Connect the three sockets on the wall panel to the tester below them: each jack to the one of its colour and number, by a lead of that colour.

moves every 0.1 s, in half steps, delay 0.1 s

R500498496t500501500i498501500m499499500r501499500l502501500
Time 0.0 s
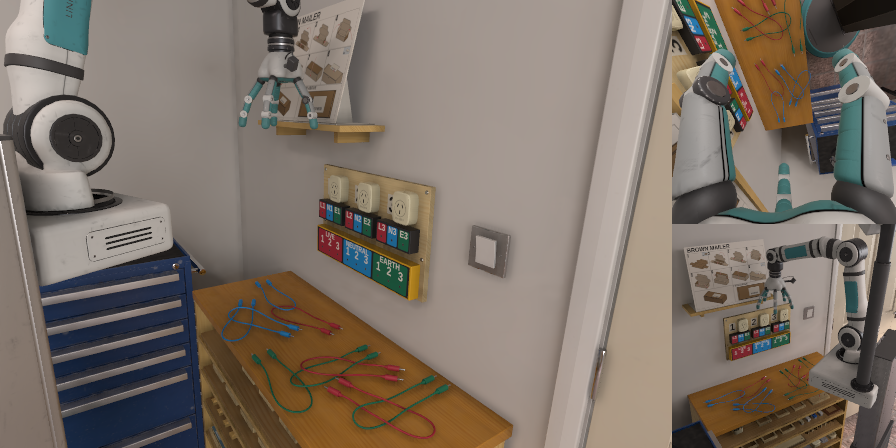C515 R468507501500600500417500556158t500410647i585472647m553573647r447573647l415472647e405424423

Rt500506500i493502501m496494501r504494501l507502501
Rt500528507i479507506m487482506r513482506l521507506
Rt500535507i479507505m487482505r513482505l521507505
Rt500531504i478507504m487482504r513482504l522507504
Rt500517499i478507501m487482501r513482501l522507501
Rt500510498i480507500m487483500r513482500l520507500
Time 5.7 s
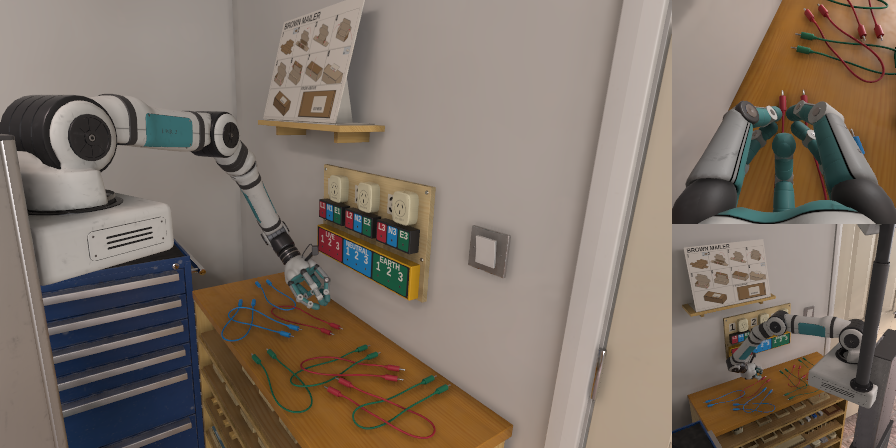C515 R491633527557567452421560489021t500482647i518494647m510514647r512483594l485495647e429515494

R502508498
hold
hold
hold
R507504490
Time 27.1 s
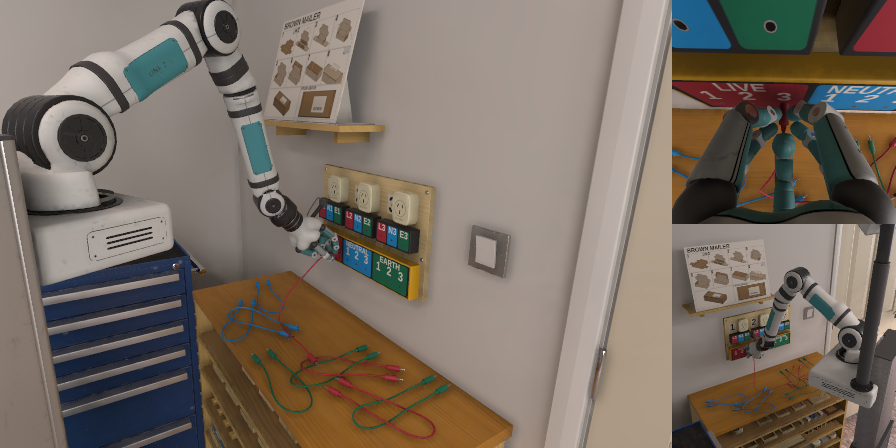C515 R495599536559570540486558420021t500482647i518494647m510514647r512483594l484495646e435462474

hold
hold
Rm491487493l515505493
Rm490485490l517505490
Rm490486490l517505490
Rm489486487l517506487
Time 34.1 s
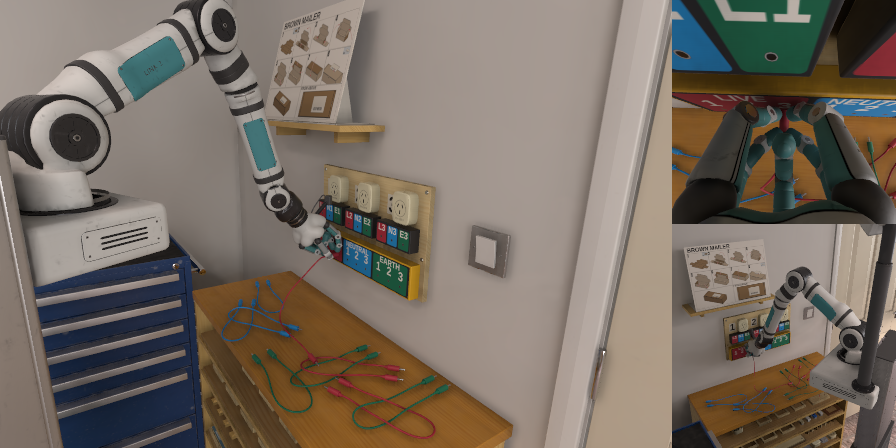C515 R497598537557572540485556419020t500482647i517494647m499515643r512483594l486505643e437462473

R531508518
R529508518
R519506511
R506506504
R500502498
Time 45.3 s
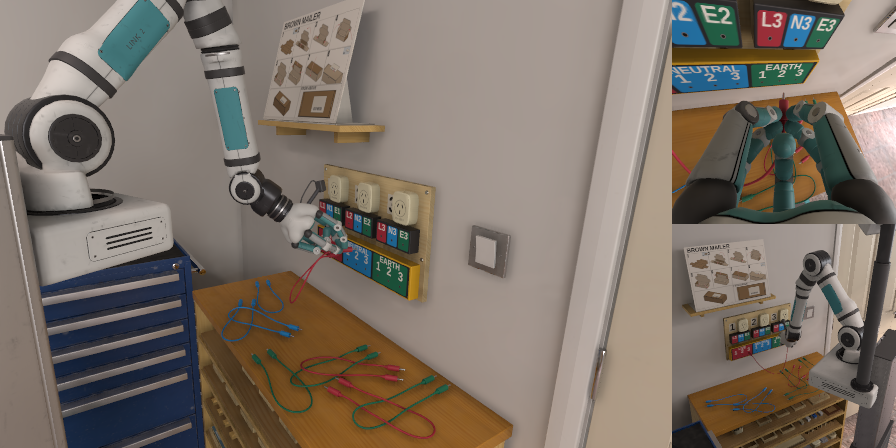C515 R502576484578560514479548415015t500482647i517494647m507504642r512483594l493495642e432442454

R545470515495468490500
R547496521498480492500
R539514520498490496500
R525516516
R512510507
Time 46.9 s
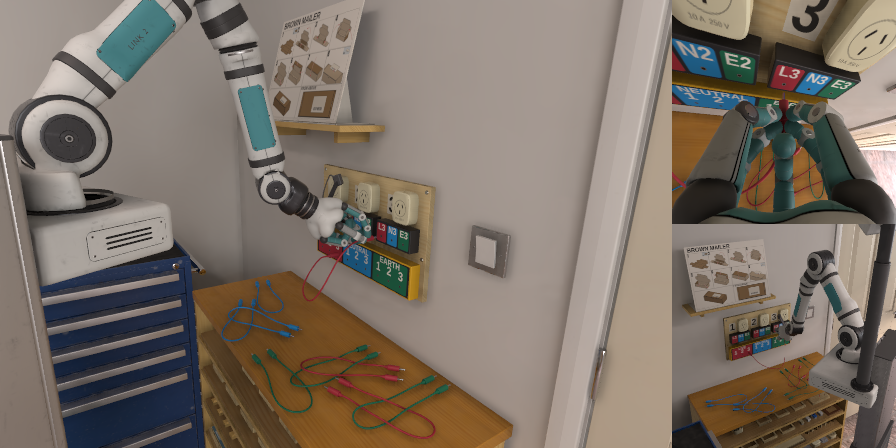C515 R515574491577556529501545411015t500482647i517494647m507504642r512483594l493495642e439444449

R508498503
R510498503
R510498503
R508498503
R508498503
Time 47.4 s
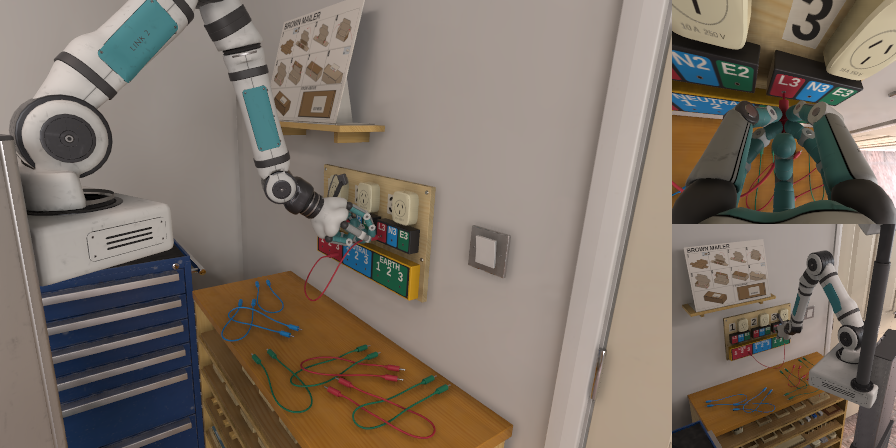C515 R518574493577556529501545411015t500482647i517494647m507504642r512483594l493495642e440444450

R506498504
R506496504
hold
hold
hold
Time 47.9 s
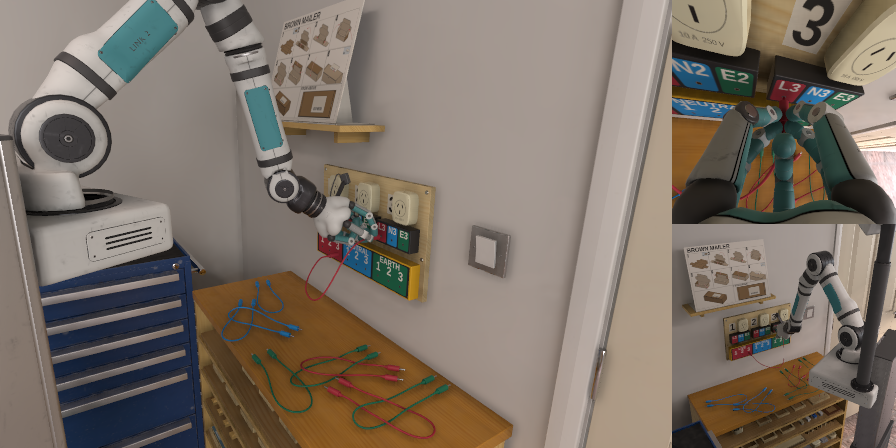C515 R519574494577556529501545411015t500482647i517494647m506504642r512483594l493495642e440445450

hold
R508496503
R514492507
R517490509
R517490513
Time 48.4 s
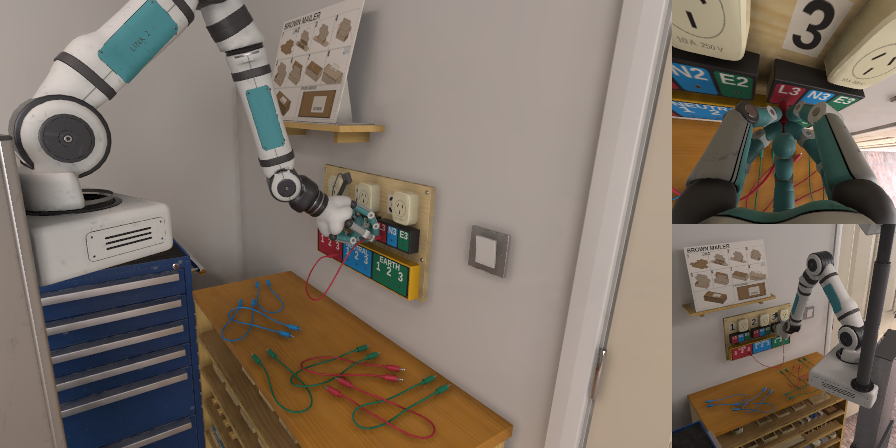C515 R520573494577557529501544410015t500482647i517494647m505506643r512483594l492496642e441445450

R521492515
R523492515
R525490516
R529490520
R529494518
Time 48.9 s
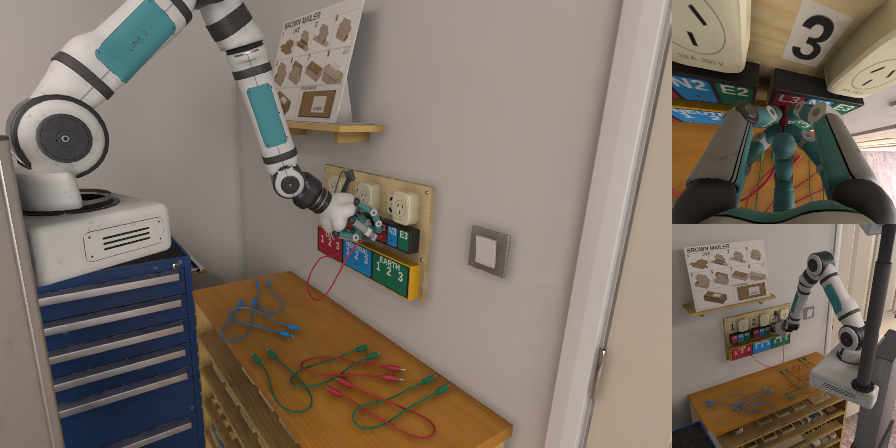C515 R522572496577557528500544410017t500482647i517494647m502510643r512483594l488501643e441445450

R527500514
R519502509
R508502501
R502502498
R498502496
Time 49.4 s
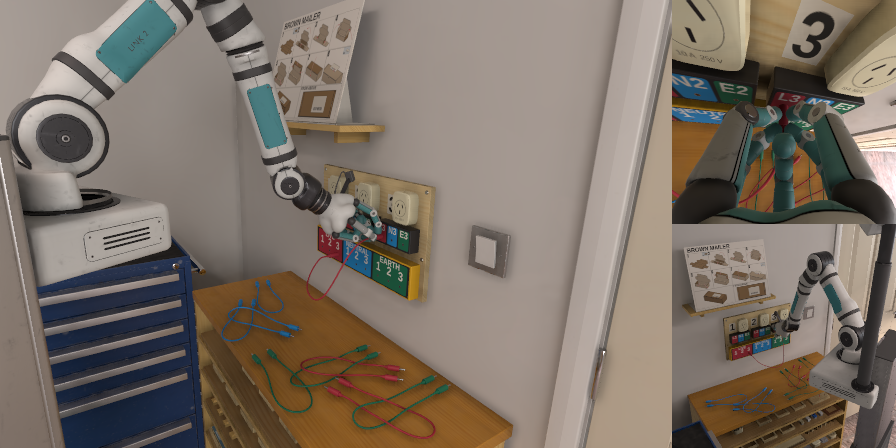C515 R521573495577557528500544410016t500482647i517494647m504507642r512483594l491498642e441445450

R498498498
Rm488488489l515508489
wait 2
Rm506507500l491497500
hold
Rm506507500l491496500
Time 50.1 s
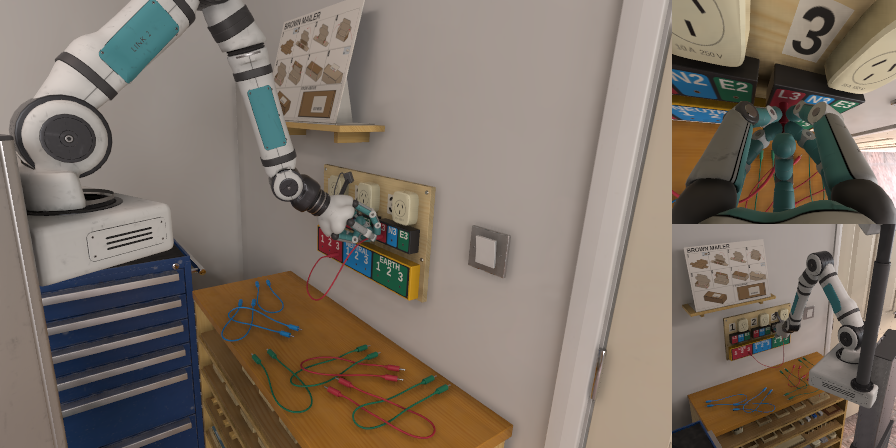C515 R521573495577556529501545410016t500482647i517494647m505507642r512483594l490496642e441445450

Rm505507502l492497502
Rm501503503l498500503
Rm498499503l503502502
hold
Rm498498502l503501502
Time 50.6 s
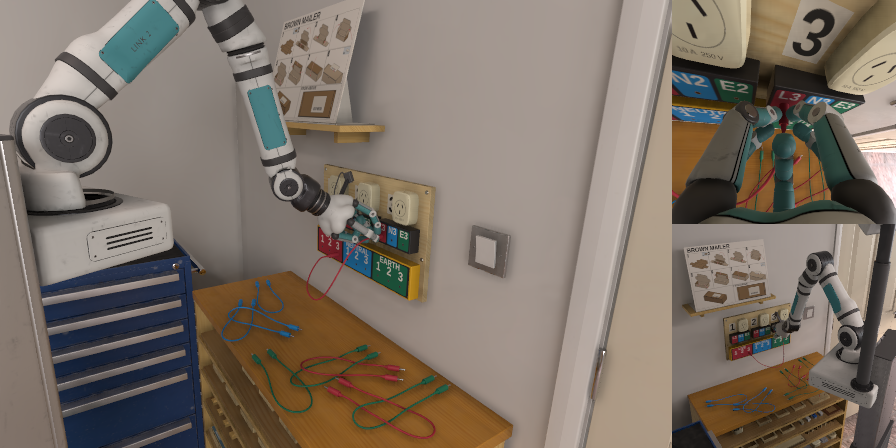C515 R521573495577556529501545411022t500482647i517494647m511515645r512483594l482494645e441445450

hold
hold
hold
R496494494
R489490491
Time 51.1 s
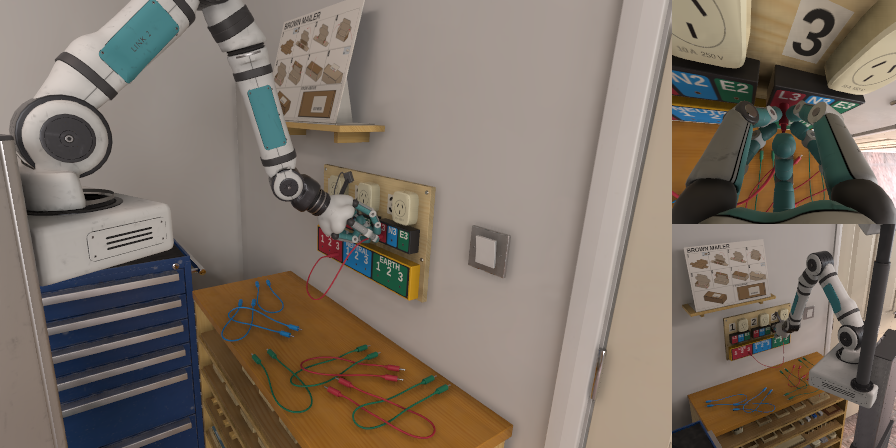C515 R521573495577556529501545411021t500482647i517494647m509513647r512483594l484495647e441445450

R481482487
R477476483500500502500
R471468480496500504500
R466464476494502504500
R469466480494502506500
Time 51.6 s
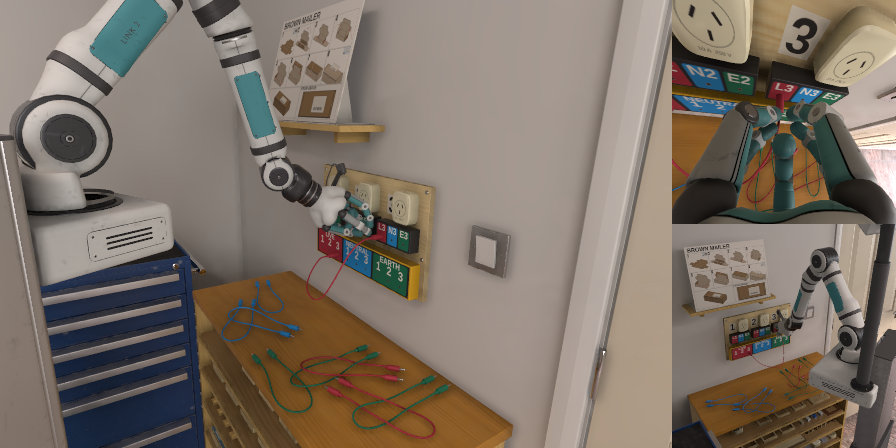C515 R515567491576558528500543410021t500482647i517494647m509513647r512483594l484495647e435439446

R475472484493500508500
R477478487493498508500
R473482492495498510500
R452488501493492514500
R429498510489482519500
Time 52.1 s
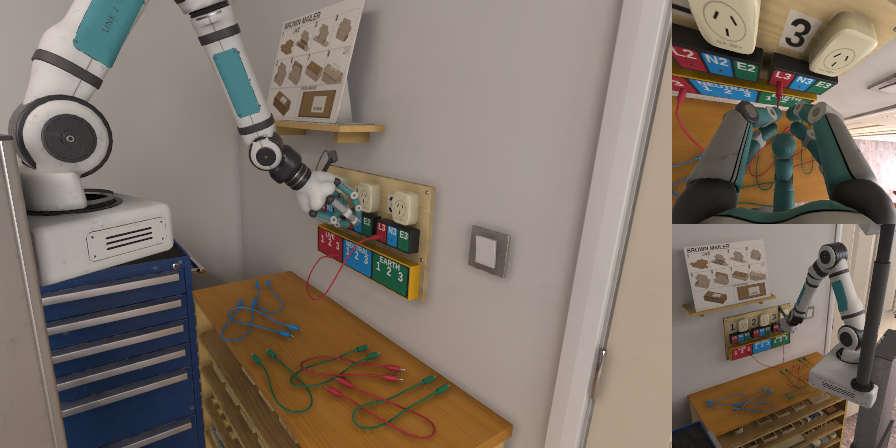C515 R507561488571566525498537407021t500482647i517494647m509513647r512483594l484495647e426432439

R410516528485474519500
R398530542485468519500
R395538549485464521500
R395538551485464521500
R397542555487462519500
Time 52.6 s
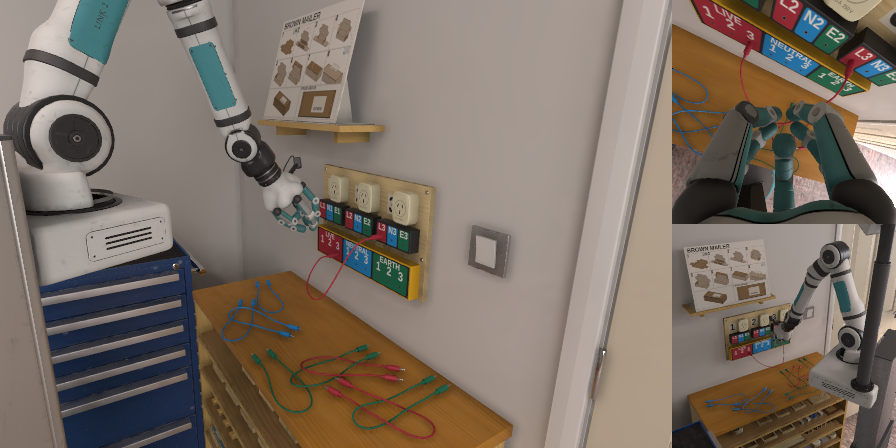C515 R480568498550581531518525405021t500482647i517494647m509513647r512483594l484495647e417429438

R404544560489462519500
R414548568489462519500
R423552577489462519500
R435558588491464519500
R450560595495468518500
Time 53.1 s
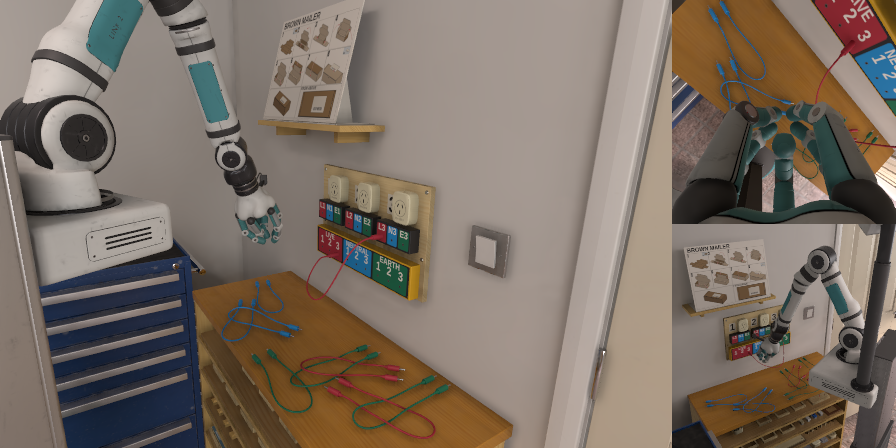C515 R454583517524591534547520414021t500482647i517494647m509513647r512483594l484495647e417434451

R464562600497472516500
R477562606501474514500
R489562607505476512500
R499562608507478512500
R505564608511480509500
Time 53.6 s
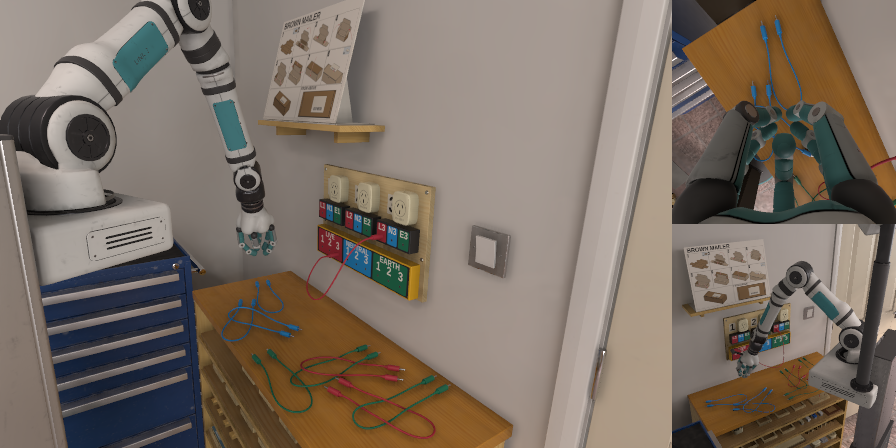C515 R445601545502593536564526428021t500482647i517494647m509513647r512483594l484495647e422452473

R507564608512480507500
R509564604514482507500
R508562598514482505500
R507560582514486503500
R506556564512490503500
